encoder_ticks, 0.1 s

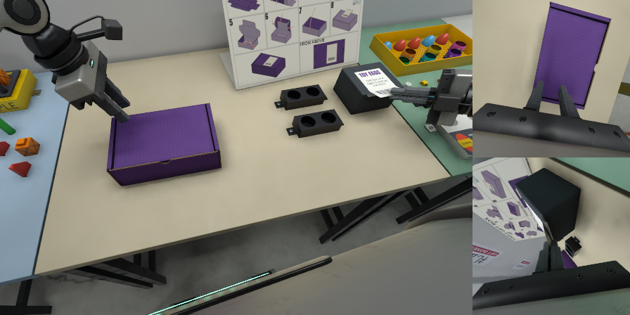R joints -17 61 17 64 139 -68 10, 407 -517 88, 72 61 -33, -44 2 -90, 2. L joints 93 33 -101 87 102 -68 -45, 498 102 132, 1 -26 -96, -100 8 -3, 30. Torso joints 418. Base. Head -17 57. Camera 106 -20 477, 52 -16 -84, -30 -96 0
1860,2740,2238,2781,3632,1272,2167,2,3105,2429,893,3035,3212,1274,1539,30,418,0,0,2048,1853,2700

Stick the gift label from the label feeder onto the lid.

1853,2746,2245,2792,3630,1275,2182,0,3105,2428,894,3034,3213,1273,1539,30,417,0,0,2048,1853,2700
